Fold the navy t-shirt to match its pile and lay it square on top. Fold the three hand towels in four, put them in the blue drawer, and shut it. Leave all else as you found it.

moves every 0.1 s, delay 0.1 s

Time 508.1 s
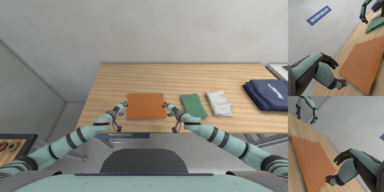C554 R540651329481592535455460580049t513509604i518571605m503571605e615606249 L472651331516592537462540417049t513491605i518430605m504429605e400611249 E500553

R482479500495485495500 L502479515495515504500i500490500
R481479500495484495500 L503479515495516503500
R481479499495484496500 L504480515495516503500
R480480498494484496500 L505480516495516504500
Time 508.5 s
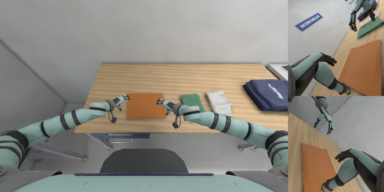C554 R532642329482595524435470570074t513495604i518583605m503583605e619594265 L474643337518595527442532425074t513504605i518417605m504418605e393596266 E500553

R479481498494484496500 L506481515494516504500
R478483500495485495500 L506483515494516503500
R478484500495485495500 L507484516495516503500
R478484500495485496500 L507485516496515504500
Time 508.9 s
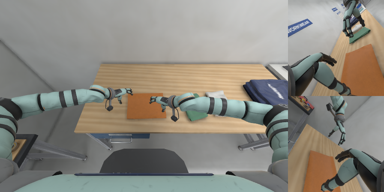C554 R523636328484598513419480555075t513495604i518583605m503583605e616580282 L477636344518597515424523439075t513504605i518417605m504417605e393574285 E500553

R478486499497486496500 L506485516497514505500e530442537
R479488499498487496500 L504486517498512506500e523467522
R479488499499487496500 L508487516499512505500e516498511
R476487499499486496500 L512487514498515504500e515515508
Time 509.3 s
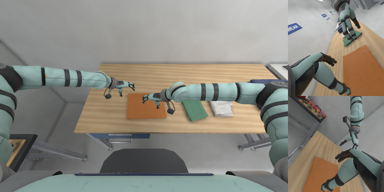C554 R513630328489599506408487537075t513495604i518583605m503583605e607568295 L479631352512599509412515455075t513504605i518417605m504417605e403553299 E500553

R473488499498485496500 L512488516498516505500e520517510
R472489500499485495500 L513489517498516505500
R472489500499486495500 L514489518498515505500
R473491500499486496500 L516490519499515506500
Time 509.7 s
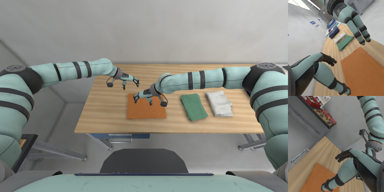C554 R502626328495600503401495516075t513495604i518583605m503583605e595558305 L484626359507600503403507478075t513504605i518417605m504417605e412559303 E500553

R475492499499487497500 L515492516499514505500
R481493499499490497500 L512494511499511504500
R488495499499494498500 L507495506500506503500
R495497498
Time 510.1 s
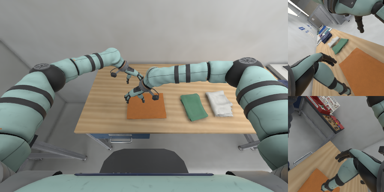C554 R492624328500600500400500498075t513495604i518583605m503583605e582556309 L490624366501600500400501496075t513504605i518417605m504417605e427561308 E500553

hold
L500498499500500500500
hold
hold
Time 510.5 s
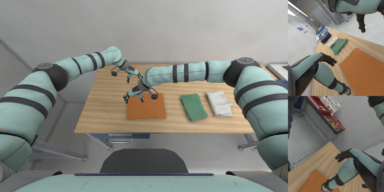C554 R492623328500600500400500498075t513495604i518583605m503583605e581557309 L490623366500600500400500497075t513504605i518417605m504417605e429561309 E500553

hold
L500499498
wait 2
R500499498
hold
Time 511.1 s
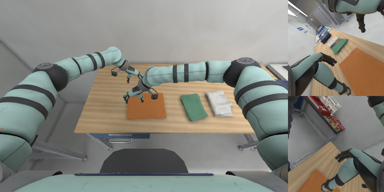C554 R492623328500600500400500498075t513495604i518583605m503583605e581557309 L490624366500600500400500497075t513504605i518417605m504417605e429561309 E500553

hold
B500499500
B505492500
B514480500
B521469500
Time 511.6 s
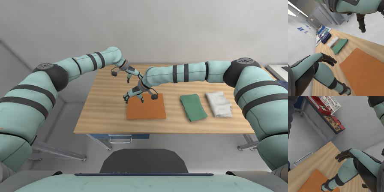C554 R492623329501600500400501498075t513495604i518583605m503583605e582557310 L491623367501600501400501497075t513504605i518417605m504417605e430561310 E500553

B524464500
B523466501
B517475501
B508489500
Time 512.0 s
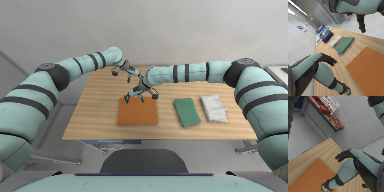C554 R491624328499600499400499498075t513495604i518583605m503583605e577557306 L489624366499600500400499497075t513504605i518417605m504417605e426561306 E500553

hold
hold
hold
hold
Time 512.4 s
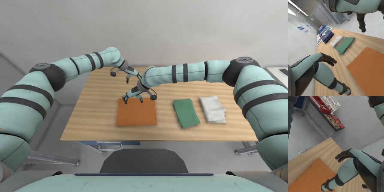C554 R491623328501600500400501497075t513495604i518583605m503583605e582556311 L490623366501600501400501497075t513504605i518417605m504417605e429561309 E500553

hold
hold
hold
hold
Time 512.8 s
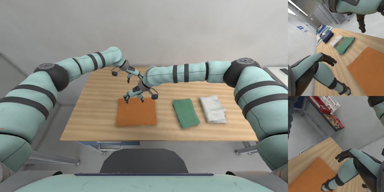C554 R491624328500600500400500498075t513495604i518583605m503583605e579557308 L490624366500600500400500497075t513504605i518417605m504417605e428561308 E500553

hold
hold
R500502499e500510499 L501502498e503511499
R502509500e502520499 L503509500e502523498
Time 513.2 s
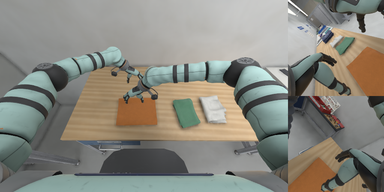C554 R492623328500600500400500498075t513495604i518583605m503583605e581557310 L490624366500600500400500497075t513504605i518417605m504417605e430561309 E500553

R502515500e502527500 L502515500e501531499
R501519500e502531500 L501520499e500535499
R500522499e502532500 L500523499500500500500e501536499
R499522498500500500500e502531501 L499522498e501534500
